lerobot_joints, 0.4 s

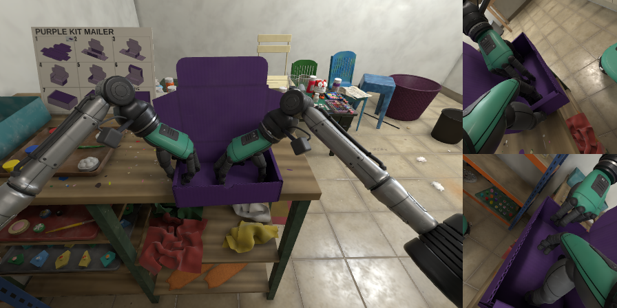R joints 68 22 -43 79 80 -87 -52, 565 -39 816, 0 1 -100, -4 100 1, 80, tips 12 -2 124, 24 94 126, 5 92 124, -10 40 65, -21 39 59. L joints 67 30 -39 88 76 -95 -45, 551 114 841, -1 13 -99, -6 99 13, 3, tips 14 -44 124, 22 -62 124, 6 -62 122, -10 -43 55, -22 -42 51. Torso joints 156. Base. Head -2 26. Camera 194 -1 1206, 77 -3 -63, -3 -100 1
{"right_j1.pos": 68.3, "right_j2.pos": 22.1, "right_j3.pos": -43.3, "right_j4.pos": 78.7, "right_j5.pos": 80.3, "right_j6.pos": -86.6, "right_j7.pos": -52.1, "right_grip.pos": 84, "right_thumb_x.pos": 11.6, "right_thumb_y.pos": -2.3, "right_thumb_z.pos": 123.6, "right_index_x.pos": 23.6, "right_index_y.pos": 93.7, "right_index_z.pos": 125.6, "right_middle_x.pos": 5.1, "right_middle_y.pos": 92.0, "right_middle_z.pos": 124.4, "right_ring_x.pos": -10.3, "right_ring_y.pos": 40.4, "right_ring_z.pos": 65.0, "right_little_x.pos": -21.3, "right_little_y.pos": 39.2, "right_little_z.pos": 58.8, "left_j1.pos": 67.1, "left_j2.pos": 29.7, "left_j3.pos": -38.8, "left_j4.pos": 88.1, "left_j5.pos": 76.5, "left_j6.pos": -95.0, "left_j7.pos": -45.1, "left_grip.pos": 4, "left_thumb_x.pos": 14.1, "left_thumb_y.pos": -43.7, "left_thumb_z.pos": 124.2, "left_index_x.pos": 22.4, "left_index_y.pos": -62.0, "left_index_z.pos": 123.7, "left_middle_x.pos": 6.1, "left_middle_y.pos": -62.2, "left_middle_z.pos": 122.2, "left_ring_x.pos": -9.9, "left_ring_y.pos": -43.3, "left_ring_z.pos": 54.9, "left_little_x.pos": -22.1, "left_little_y.pos": -41.9, "left_little_z.pos": 50.8, "t1.pos": 155.8, "forward.pos": 0.0, "left.pos": 0.0, "turn_left.pos": 0.0, "pan.pos": -1.6, "tilt.pos": 25.7}

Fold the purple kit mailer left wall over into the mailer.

{"right_j1.pos": 72.3, "right_j2.pos": 21.8, "right_j3.pos": -41.5, "right_j4.pos": 79.9, "right_j5.pos": 82.5, "right_j6.pos": -91.3, "right_j7.pos": -48.7, "right_grip.pos": 91, "right_thumb_x.pos": 15.0, "right_thumb_y.pos": -4.7, "right_thumb_z.pos": 124.6, "right_index_x.pos": 23.6, "right_index_y.pos": 98.0, "right_index_z.pos": 125.6, "right_middle_x.pos": 6.0, "right_middle_y.pos": 97.9, "right_middle_z.pos": 125.5, "right_ring_x.pos": -10.4, "right_ring_y.pos": 40.4, "right_ring_z.pos": 65.5, "right_little_x.pos": -21.1, "right_little_y.pos": 39.1, "right_little_z.pos": 59.4, "left_j1.pos": 67.6, "left_j2.pos": 29.4, "left_j3.pos": -39.1, "left_j4.pos": 87.8, "left_j5.pos": 76.7, "left_j6.pos": -96.0, "left_j7.pos": -44.3, "left_grip.pos": 0, "left_thumb_x.pos": 17.7, "left_thumb_y.pos": -66.9, "left_thumb_z.pos": 113.6, "left_index_x.pos": 22.4, "left_index_y.pos": -56.6, "left_index_z.pos": 122.2, "left_middle_x.pos": 5.8, "left_middle_y.pos": -59.0, "left_middle_z.pos": 121.4, "left_ring_x.pos": -10.0, "left_ring_y.pos": -43.4, "left_ring_z.pos": 56.2, "left_little_x.pos": -21.4, "left_little_y.pos": -41.1, "left_little_z.pos": 51.3, "t1.pos": 154.7, "forward.pos": 0.0, "left.pos": -0.3, "turn_left.pos": -0.1, "pan.pos": -1.6, "tilt.pos": 25.7}
